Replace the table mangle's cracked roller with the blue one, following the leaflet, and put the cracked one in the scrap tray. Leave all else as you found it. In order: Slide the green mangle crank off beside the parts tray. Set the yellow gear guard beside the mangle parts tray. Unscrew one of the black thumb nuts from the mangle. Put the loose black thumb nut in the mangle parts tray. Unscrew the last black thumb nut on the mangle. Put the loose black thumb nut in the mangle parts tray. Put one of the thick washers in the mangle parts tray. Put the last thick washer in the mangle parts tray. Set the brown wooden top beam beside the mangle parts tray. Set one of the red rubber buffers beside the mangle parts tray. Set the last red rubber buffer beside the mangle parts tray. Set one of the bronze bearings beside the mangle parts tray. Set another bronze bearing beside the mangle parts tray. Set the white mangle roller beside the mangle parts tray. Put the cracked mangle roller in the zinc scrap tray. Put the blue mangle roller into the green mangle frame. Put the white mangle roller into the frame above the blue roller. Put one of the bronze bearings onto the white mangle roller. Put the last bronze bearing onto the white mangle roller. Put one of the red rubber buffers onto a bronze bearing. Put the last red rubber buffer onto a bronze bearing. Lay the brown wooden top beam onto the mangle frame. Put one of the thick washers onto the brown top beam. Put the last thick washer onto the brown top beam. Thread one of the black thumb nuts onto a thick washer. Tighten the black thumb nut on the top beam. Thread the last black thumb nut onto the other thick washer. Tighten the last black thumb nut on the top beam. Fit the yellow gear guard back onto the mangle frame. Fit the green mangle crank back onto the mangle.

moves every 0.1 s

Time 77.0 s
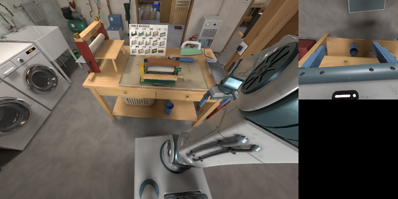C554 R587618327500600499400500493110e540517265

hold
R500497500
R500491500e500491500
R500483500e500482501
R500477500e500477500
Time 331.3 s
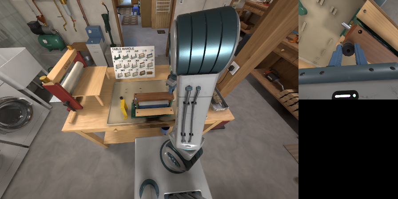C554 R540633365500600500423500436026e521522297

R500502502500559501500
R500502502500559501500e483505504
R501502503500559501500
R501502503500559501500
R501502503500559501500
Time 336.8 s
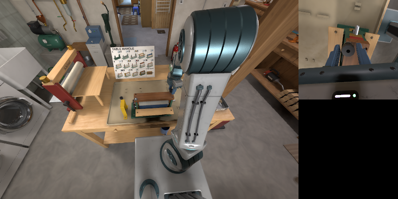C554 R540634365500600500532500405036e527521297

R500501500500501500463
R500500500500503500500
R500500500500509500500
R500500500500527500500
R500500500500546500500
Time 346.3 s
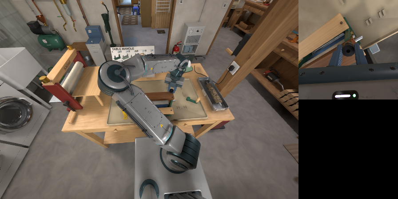C554 R540634365501600500590500457026e471558313

hold
hold
R500501500500497500514
R500501500500490500510
R500501500500472500500e508489496
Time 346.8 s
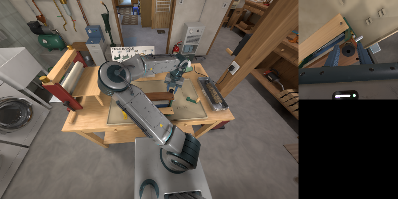C554 R540635365500600500592500461036e471557313

R501500500500454500500
R501500500500444500500
R500499500500442500500
R500499500500442500500
R500500500501442500500e525474488
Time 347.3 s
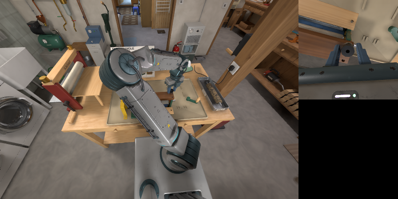C554 R540635366500600500591500542036e482543308

R501500500501442500500
R500500499500443500500
R500499500500443500500
R500499500500442500500
R500499500501442500500e530482491
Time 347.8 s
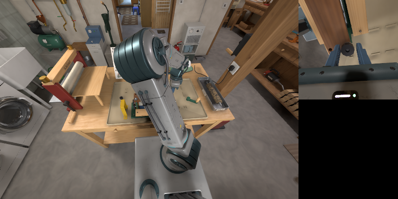C554 R540634365500600500499500600036e497531302

R500500500501442500500
R500500499500442499500
R501500500500443499500
R500500500500443500500
R500500500500442500500e521493497
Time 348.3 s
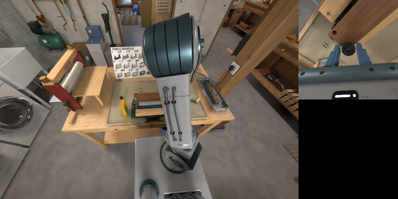C554 R540635365500600500413500549036e512525299

R500499500501442500500
R500499500500442500500
R500499500500443499500
R501500500500443499500
R500500500500442500500e510498498
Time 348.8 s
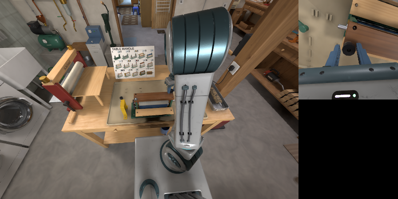C554 R540635365501600500414500449036e521522298

R500500500500442500500
R500500500500442500500
R500500500500442500500
R500500500500442500500
R500500500501446500500
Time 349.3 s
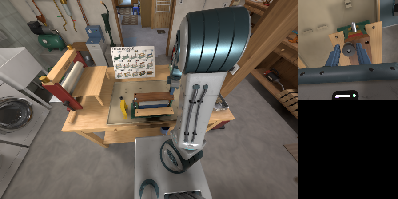C554 R540635366500600499501499400036e526521297

R500500500501466500500
R501500499500487500500
R500500500
R500500500500500500500
R500499500500501500463
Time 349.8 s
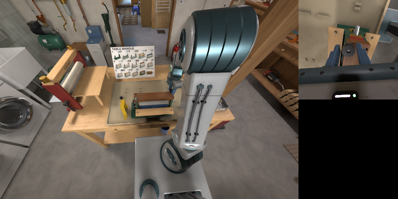C554 R540635365500600500532500405036e528521297

R500499500500503500500
R500500500500509500500
R500500500500528500500e493500501
R500500500500546500500
R500500501500556500500
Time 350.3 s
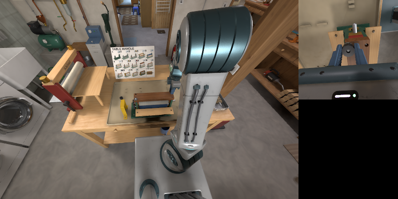C554 R540635365500600500495500400026e525521297

R500500501500558500500
R500500501500558500500
R500500501500558501500e487503502
R500500502500558501500
R500500502500558501500
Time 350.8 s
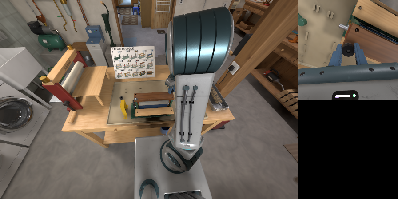C554 R540635365501600500411500454026e520522298

R500501502500558501500
R501501502500558501500e483505504
R501501502500559501500
R501501502500559501500
R501501502500558501500e476509506
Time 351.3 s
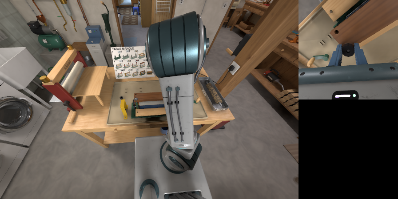C554 R539635365501600500416501554026e512525299

R502501502500558501500
R502501502500558500500
R502501502500558500500
R502501502500558500500e467518510
R502501501500559500500
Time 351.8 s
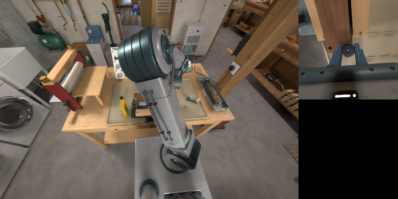C554 R539635365500600500504500600026e497531302

R503501501500559500500
R503501501499558500500
R502501500499558500500e468529514
R502501500499558500500
R502501500499558500500
